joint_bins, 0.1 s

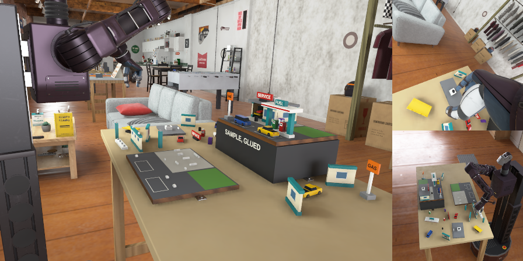R joints 121 -8 -103 112 77 -76 112, 366 173 1070, 0 -1 -100, 98 20 -1, 24, tips 13 14 104, 13 65 105, 5 37 62, -8 34 55, -18 33 50. Torso joints 688. Base. Camera -141 -986 1187, 58 78 -25, 81 -59 3

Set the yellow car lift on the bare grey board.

106 128 126 127 107 123 124 104 128 128 128 128 128 128 128 128 128 128 128 128 128 128 128 128 128 128 128
